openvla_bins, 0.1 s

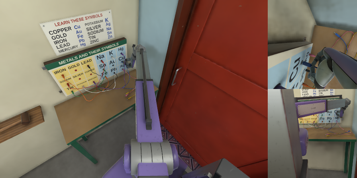R -98 -226 1101, -93 27 24, 34 42 84, 0, tips 17 39 104, 20 53 102, 7 33 80, -8 30 73, -16 30 63. Base. Camera 855, 0 -67 -74

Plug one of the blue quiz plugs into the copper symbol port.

127 128 129 128 128 128 1 128 130 127 128 126 127 128 128 127 128 128 127 128 128 128 128 128 128
